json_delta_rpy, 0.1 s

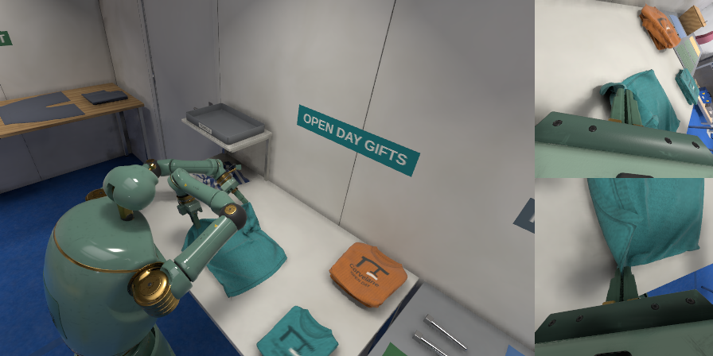R 411 44 118, 11 -28 -95, -1 -96 28, 3. L 656 49 122, 30 -75 -59, -67 -61 42, 2. Base. Camera -6 -816 997, 56 61 -56, 76 -65 5

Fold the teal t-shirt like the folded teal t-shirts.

{"right": {"position": {"x": 0.6, "y": 2.2, "z": -0.8}, "rotation": {"roll": 0.4, "pitch": 0.4, "yaw": 0.0}, "grip": 0.00}, "left": {"position": {"x": 0.2, "y": 2.7, "z": -1.1}, "rotation": {"roll": 0.1, "pitch": 1.8, "yaw": 1.3}, "grip": 0.03}}
